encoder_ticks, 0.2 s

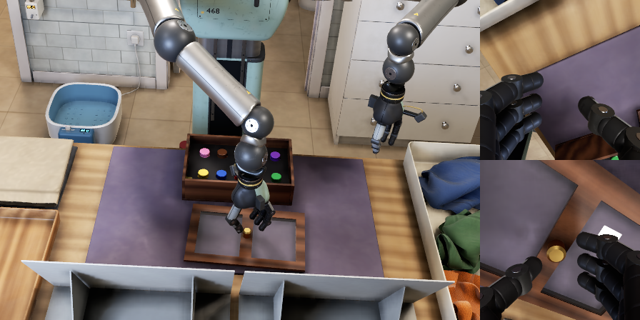R joints 91 -11 -121 48 -64 23 34, 609 56 65, -2 4 -100, -50 86 5, 35, tips 0 -27 145, 23 25 147, 0 25 147, -23 25 147. L joints 122 76 -124 121 -84 5 -76, 406 404 183, 0 0 -100, 86 -50 0, 35, tips 0 28 145, 23 -25 146, 0 -26 147, -23 -25 147. Torso joints 766. Base. Camera 1822 -46 1314, -76 4 -65, 1 100 6
3078,1923,669,2592,1318,2308,2431,35,0,-27,145,23,25,147,0,25,147,-23,25,147,3437,2908,636,3430,1096,2104,1178,35,0,28,145,23,-25,146,0,-26,147,-23,-25,147,766,0,0,2048

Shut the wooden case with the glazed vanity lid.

3067,1920,663,2580,1325,2307,2426,34,0,-27,145,23,25,147,0,26,147,-23,24,147,3436,2907,636,3431,1097,2104,1180,35,0,28,145,23,-25,147,0,-26,147,-23,-26,147,766,0,0,2048
